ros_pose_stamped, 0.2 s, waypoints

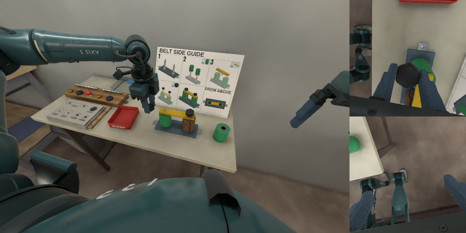R 373 -266 247, -1 0 -100, 0 -100 0, 110. L 428 217 147, 2 -1 -100, 100 -9 2, 34. Base. Head 16 46. Camera 106 22 468, 67 19 -72, 27 -96 0
right_pose: {position: {x: 0.3731, y: -0.2663, z: 0.2475}, orientation: {x: 1.000, y: 0.000, z: -0.004, w: 0.001}}
right_gripper: {position: 0.1100}
left_pose: {position: {x: 0.4280, y: 0.2166, z: 0.1466}, orientation: {x: 0.737, y: 0.676, z: 0.004, w: 0.008}}
left_gripper: {position: 0.0339}
base: {forward: 0.0000, left: 0.0000, turn_left: 0.000}
head: {pan: 0.278, tilt: 0.804}

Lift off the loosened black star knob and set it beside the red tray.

right_pose: {position: {x: 0.3733, y: -0.2663, z: 0.2476}, orientation: {x: 1.000, y: 0.000, z: -0.004, w: 0.001}}
left_pose: {position: {x: 0.4018, y: 0.2434, z: 0.1176}, orientation: {x: 0.790, y: 0.613, z: 0.001, w: 0.003}}
left_gripper: {position: 0.0019}
base: {forward: -0.0002, left: 0.0001, turn_left: 0.000}
head: {pan: 0.276, tilt: 0.803}
